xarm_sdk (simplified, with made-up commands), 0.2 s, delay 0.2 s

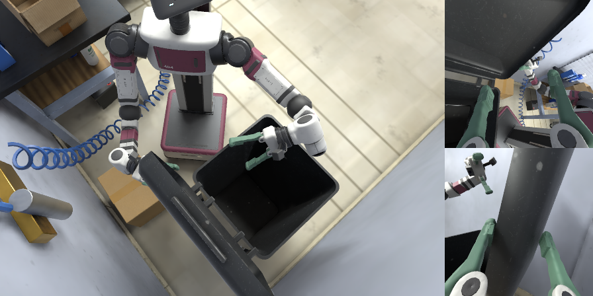R 545 8 996, 34 91 25, 94 -33 -7, 82. L 474 238 1133, 31 -84 -44, -37 -53 76, 100. Camera 751 169 2014, -31 1 -95, -8 100 4
right.set_servo_cartesian([545.2, 7.5, 995.5, -16.1, -75.1, -93.8])
right.set_gripper_position(697)
left.set_servo_cartesian([473.7, 237.7, 1132.7, 120.2, -28.4, 4.6])
left.set_gripper_position(850)

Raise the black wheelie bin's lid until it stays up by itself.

right.set_servo_cartesian([565.1, -12.3, 989.0, -28.0, -67.5, -83.5])
left.set_servo_cartesian([409.3, 216.3, 1052.2, 126.4, -32.0, -7.7])
